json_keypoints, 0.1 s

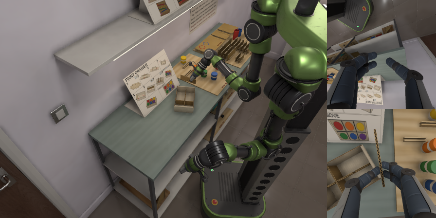R 371 -452 981, 32 -30 -90, -48 -87 11, 0, tips 0 -9 145, 12 7 147, -12 8 146. L 395 301 1076, 15 -35 -92, 86 50 -5, 20, tips 0 19 145, 12 -18 147, -12 -18 147. Base. Camera 458 840 2062, 6 -67 -74, -100 -7 -2
{"right": {"points": [331.8, -416.4, 1088.8, 375.4, -443.4, 979.8, 365.8, -460.8, 982.1], "thumb": [0.0, -9.5, 144.6], "index": [11.5, 6.7, 146.7], "middle": [-11.5, 7.8, 146.1]}, "left": {"points": [377.7, 342.9, 1186.8, 412.4, 310.7, 1074.8, 378.1, 290.9, 1076.9], "thumb": [0.0, 18.7, 145.4], "index": [11.5, -18.4, 146.8], "middle": [-11.5, -17.7, 146.6]}, "base": [0.0, 0.0, 0.000]}

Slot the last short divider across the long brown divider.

{"right": {"points": [332.6, -371.0, 1086.4, 382.5, -381.4, 977.4, 378.9, -401.0, 979.4], "thumb": [0.0, 4.0, 138.2], "index": [11.5, -6.2, 140.7], "middle": [-11.5, -2.7, 141.4]}, "left": {"points": [377.7, 343.0, 1186.8, 412.6, 310.8, 1074.8, 377.9, 290.7, 1076.9], "thumb": [0.0, 19.3, 145.6], "index": [11.5, -18.8, 147.4], "middle": [-11.5, -18.1, 146.5]}}
